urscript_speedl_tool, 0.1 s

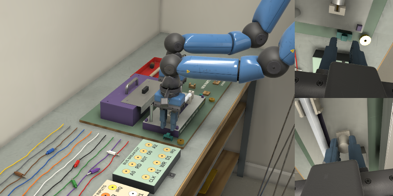R 110 790 1569, 0 100 0, -91 0 42, 20. L 92 802 1388, 0 100 0, 91 0 -42, 26. Base. Camera 873, 1 45 89, 100 -2 0

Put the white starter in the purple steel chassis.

speedl(in_tool([0.000, 0.000, 0.000, 0.00, 0.00, 0.00]), a=5) # right
rq_move(161) # right
speedl(in_tool([0.000, 0.000, 0.000, 0.00, 0.00, 0.00]), a=5) # left
rq_move(184) # left
set_base([0.000, 0.000, 0.00])
